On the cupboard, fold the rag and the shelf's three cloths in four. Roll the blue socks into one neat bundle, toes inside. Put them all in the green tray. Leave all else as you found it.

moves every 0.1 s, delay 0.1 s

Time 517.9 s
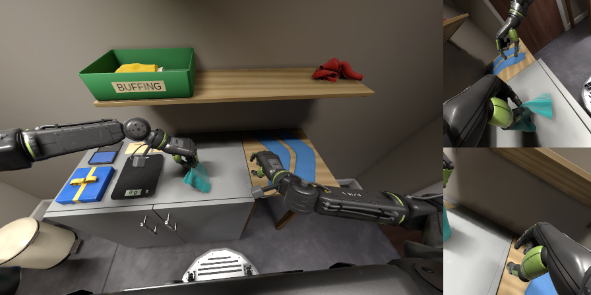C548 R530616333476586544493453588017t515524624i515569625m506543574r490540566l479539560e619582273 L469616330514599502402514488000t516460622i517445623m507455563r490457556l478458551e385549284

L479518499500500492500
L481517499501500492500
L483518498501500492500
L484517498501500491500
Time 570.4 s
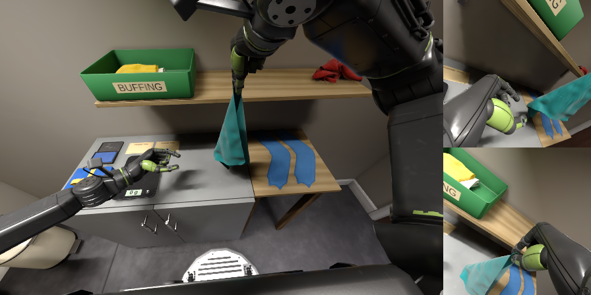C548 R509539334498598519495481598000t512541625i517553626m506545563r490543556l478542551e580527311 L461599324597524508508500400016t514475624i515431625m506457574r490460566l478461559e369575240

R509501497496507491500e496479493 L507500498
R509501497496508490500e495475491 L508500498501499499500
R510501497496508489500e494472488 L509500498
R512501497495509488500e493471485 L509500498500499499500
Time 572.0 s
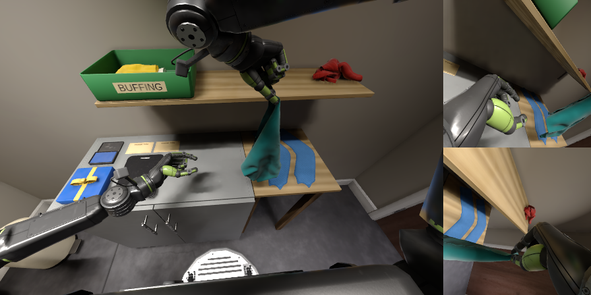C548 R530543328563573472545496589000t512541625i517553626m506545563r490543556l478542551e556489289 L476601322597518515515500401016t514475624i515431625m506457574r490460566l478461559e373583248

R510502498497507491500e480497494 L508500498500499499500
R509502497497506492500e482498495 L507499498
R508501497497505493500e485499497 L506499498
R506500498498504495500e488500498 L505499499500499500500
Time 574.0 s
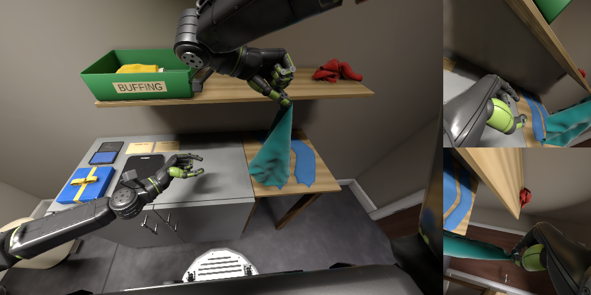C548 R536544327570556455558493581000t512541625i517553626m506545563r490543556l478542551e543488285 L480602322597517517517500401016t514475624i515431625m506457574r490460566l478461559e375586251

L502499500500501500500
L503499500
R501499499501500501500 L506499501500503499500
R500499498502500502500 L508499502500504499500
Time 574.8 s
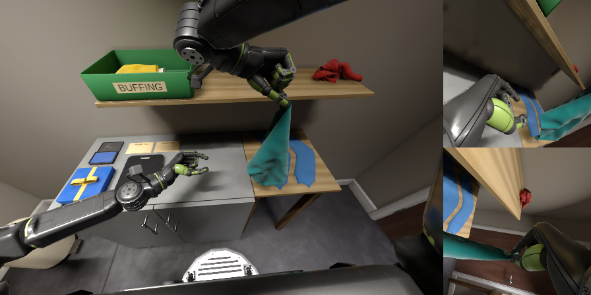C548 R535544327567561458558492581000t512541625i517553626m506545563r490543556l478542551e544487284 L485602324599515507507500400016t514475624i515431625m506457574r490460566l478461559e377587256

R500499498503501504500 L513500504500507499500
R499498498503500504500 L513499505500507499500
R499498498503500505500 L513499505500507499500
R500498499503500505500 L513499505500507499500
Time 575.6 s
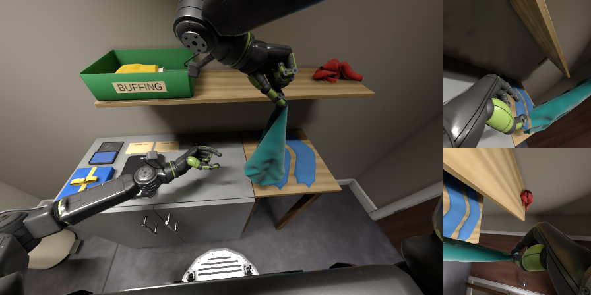C548 R533544326559571462560493580000t512541625i517553626m506545563r490543556l478542551e548485282 L495602327599511487487500401016t514475624i515431625m506457574r490460566l478461559e384590266

R501499499 L506499502500503500500e506506503
L504500501500502500500e504503503
L503499500e502501502
Le501500501
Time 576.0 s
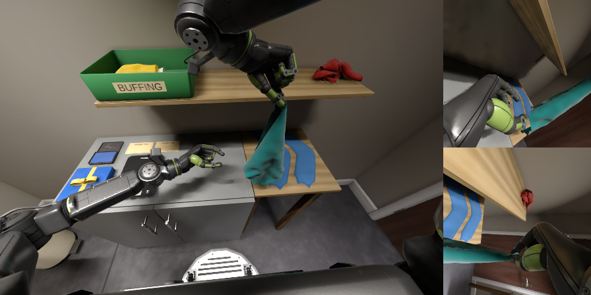C548 R533544326557574463561493579000t512541625i517553626m506545563r490543556l478542551e549485282 L497602328598510482482500402016t514475624i515431625m506457574r490460566l478461559e387593268

hold
hold
hold
hold
hold
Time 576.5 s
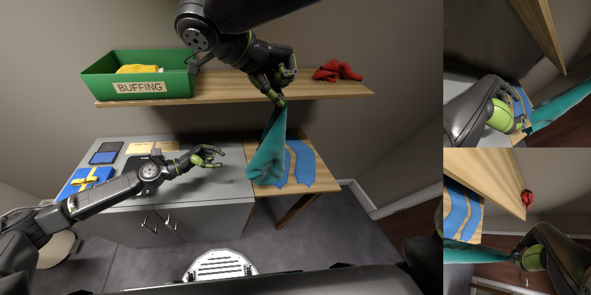C548 R533544326557573463561493579000t512541625i517553626m506545563r490543556l478542551e549485282 L497602328598510482482500402016t514475624i515431625m506457574r490460566l478461559e387593268

R501499499501500500500
R501499499501500499500
R502499499500500498500
R503500499500501497500
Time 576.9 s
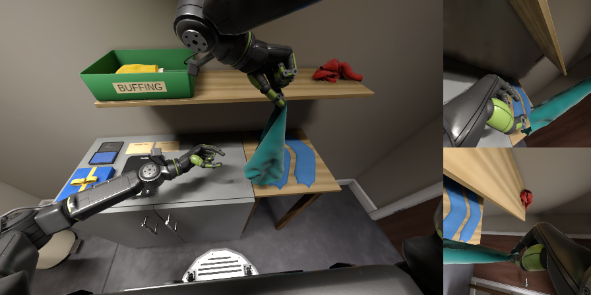C548 R533544326558573464560492579000t512541625i517553626m506545563r490543556l478542551e549485282 L497602328598510482482500402016t514475624i515431625m506457574r490460566l478461559e387593268

R503500499500501496500
R503500499500501495500
R503500499501502494500
R503499499501502494500
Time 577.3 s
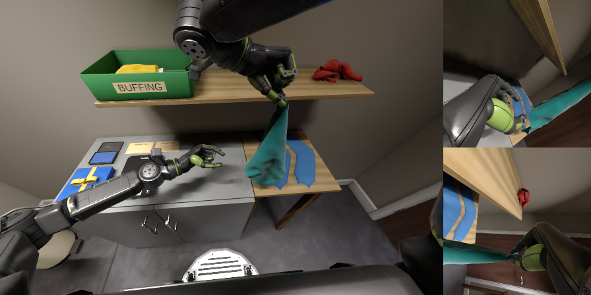C548 R534544326562569463561487578000t512541625i517553626m506545563r490543556l478542551e546485282 L497602328598510482482500402016t514475624i515431625m506457574r490460566l478461559e387593268

R504499499500501494500
R504500499500501493500e494505506
R504500499500502493500e492505505
R504500500501502493500e488502500
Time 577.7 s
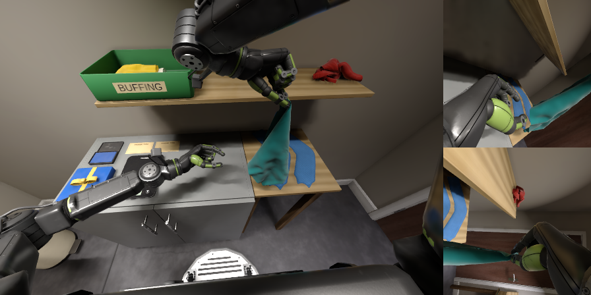C548 R535544326568563461561481577000t512541625i517553626m506545563r490543556l478542551e543486284 L497602328598510482482500402016t514475624i515431625m506457574r490460566l478461559e387593268

R504500500501502493500e486501498
R504500499500502494500e487502498
R504500499500501494500e489502499
R504499499501501495500e490502499 L501499499
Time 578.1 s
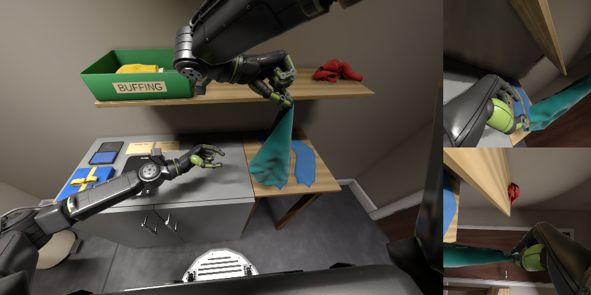C548 R537544327573556459561474575000t512541625i517553626m506545563r490543556l478542551e538487283 L497602328598510482482500402016t514475624i515431625m506457574r490460566l478461559e387593268

R503499499500501496500e491502499
R503500499500501496500e492502500
Re494502501
R502500499500500498500
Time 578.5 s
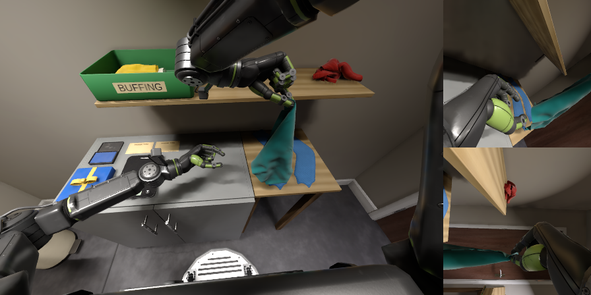C548 R537544327575551459561470574000t512541625i517553626m506545563r490543556l478542551e534488283 L497602328598510482482500402016t514475624i515431625m506457574r490460566l478461559e387593268

hold
hold
hold
hold
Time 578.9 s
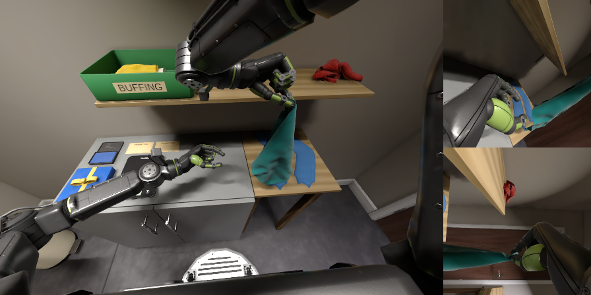C548 R538544327576550459560469574000t512541625i517553626m506545563r490543556l478542551e533488283 L497602328598510482482500402016t514475624i515431625m506457574r490460566l478461559e387593268

hold
hold
hold
hold
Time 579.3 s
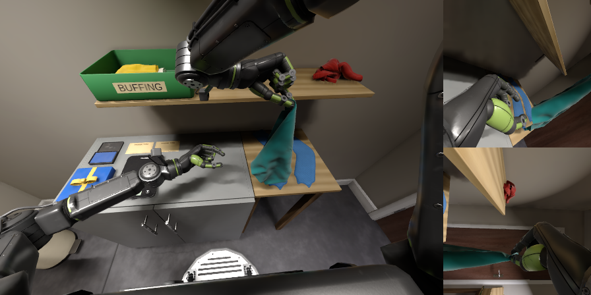C548 R538544327576550459560469574000t512541625i517553626m506545563r490543556l478542551e533488283 L497602328598510482482500402016t514475624i515431625m506457574r490460566l478461559e387593268

hold
hold
hold
L503496499
L506492499500499498500
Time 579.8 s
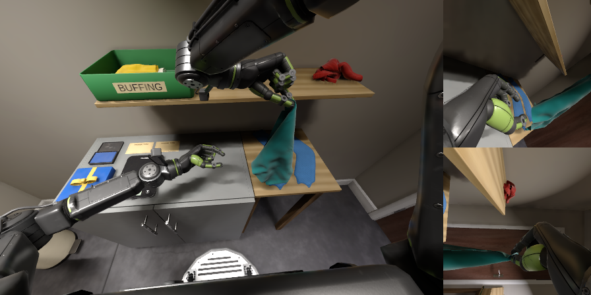C548 R538544327576550459560469574000t512541625i517553626m506545563r490543556l478542551e533488283 L497602328598510482482500402016t514475624i515431625m506457574r490460566l478461559e387593268

L510487500500498496500
L513483501499497495500
L516479501499497494500
L519476501500497493500
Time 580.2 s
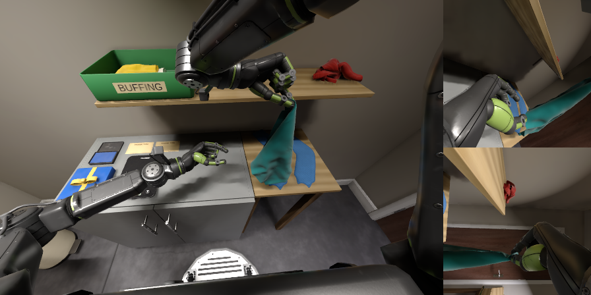C548 R538544327576550459560469574000t512541625i517553626m506545563r490543556l478542551e533488283 L501597329599505485485500401016t514475624i515431625m506457574r490460566l478461559e389593271

L521474501500496492500
L522473501499496491500
L523474501499496492500
L523474502499496492500
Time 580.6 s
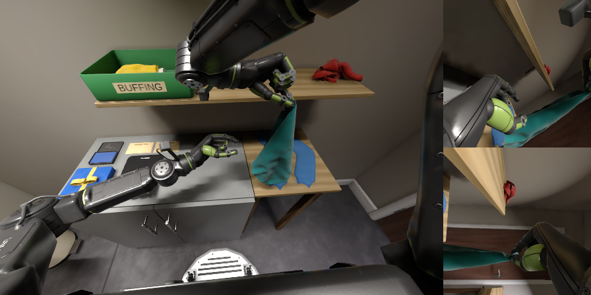C548 R538544327576550459560469574000t512541625i517553626m506545563r490543556l478542551e533488283 L508587330599494490490501401016t514475624i515431625m506457574r490460566l478461559e394594276

L523476502499496493500
L522479502500497494500
L520484501500498496500
L518488501500498498500
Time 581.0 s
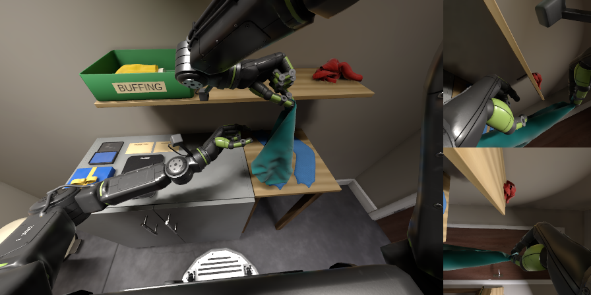C548 R538544327576550459560469574000t512541625i517553626m506545563r490543556l478542551e533488283 L519575332598482496496500400016t514475624i515431625m506457574r490460566l478461559e402594284

L516492501500499499500
L515494501
L514496501
L514496501
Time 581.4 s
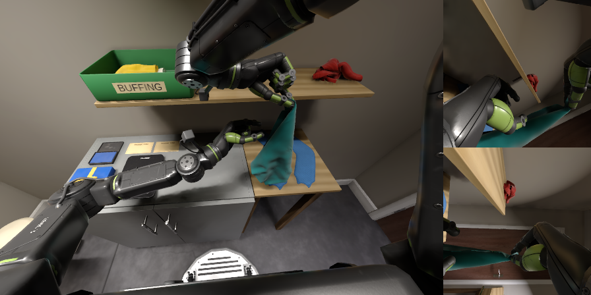C548 R538544327576550459560469574000t512541625i517553626m506545563r490543556l478542551e533488283 L526571333598479497497500400016t514475624i515431625m506457574r490460566l478461559e409593289

L513497500
L512497500
L511497501
L510498501
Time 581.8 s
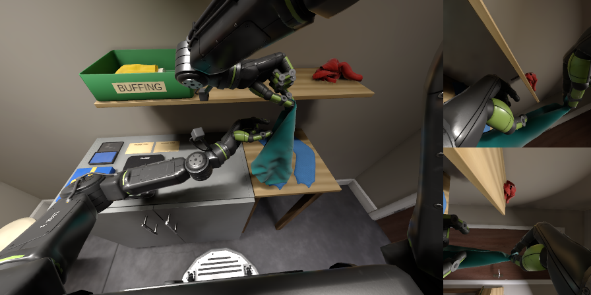C548 R538544327576550459560469574000t512541625i517553626m506545563r490543556l478542551e533488283 L531570333598479497497500400016t514475624i515431625m506457574r490460566l478461559e414593292

L510499500
L509500501
L508501501
L508501501
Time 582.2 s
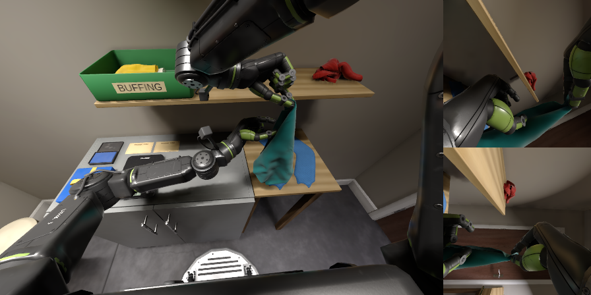C548 R538544327576550459560469574000t512541625i517553626m506545563r490543556l478542551e533488283 L535570334598479497497500400016t514475624i515431625m506457574r490460566l478461559e418593294

L506502501
L505503501
L503504502
L502505503
